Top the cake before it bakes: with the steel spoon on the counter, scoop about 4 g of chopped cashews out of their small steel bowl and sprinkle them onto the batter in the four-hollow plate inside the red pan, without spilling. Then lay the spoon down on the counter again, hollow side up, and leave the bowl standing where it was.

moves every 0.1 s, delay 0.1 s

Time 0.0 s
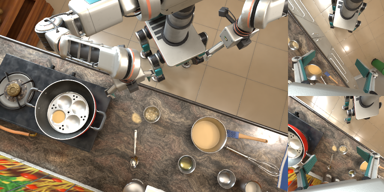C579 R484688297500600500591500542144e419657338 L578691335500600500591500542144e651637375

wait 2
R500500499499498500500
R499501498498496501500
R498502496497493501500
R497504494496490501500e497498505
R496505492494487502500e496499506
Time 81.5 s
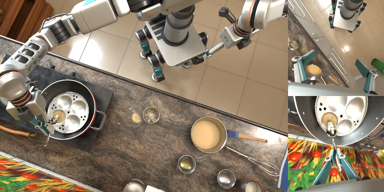C579 R403693258513580441598500522008e405695364 L578691335500600500591500542144e651637375

R495491520475500493500e503551540
R495492521475500493500e507551540
R495493521475500494500e512551537
R495494522475499494500e514547538
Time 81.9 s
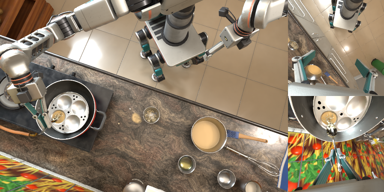C579 R401690264517558421598500521008e407712377 L578691335500600500591500542144e651637375

R495494522475499494500e517545538
R495495523475499493500e519542539
R494494523475500493500e521539537
R494494524475500493500e523537535
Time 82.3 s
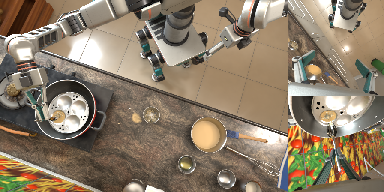C579 R400688272521532408598500522008e413726390 L578691335500600500591500542144e651637375

R494493523475500494500e525535531
R495494521477500494500e523529526
R495494517481500495500e519522521
R497496512487500497500e513514514
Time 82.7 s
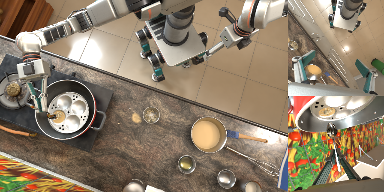C579 R398686279522505403598500522008e421736399 L578691335500600500591500542144e651637375

R498498507e507508508
R499499503497500499500e503503503
hold
hold
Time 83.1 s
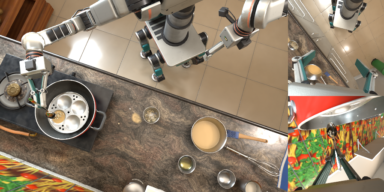C579 R398685282522496402598500522008e422738401 L578691335500600500591500542144e651637375

hold
hold
R500494495504495502500
R500488490508491503500
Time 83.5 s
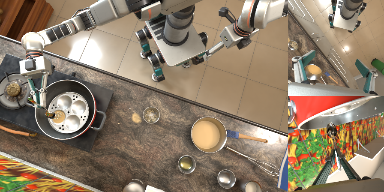C579 R397685282522496403598499522008e422737401 L578691335500600500591500542144e651637375

R502481485513486505500
R504480481516484505500
R507479479516483507500
R510481478516483508500
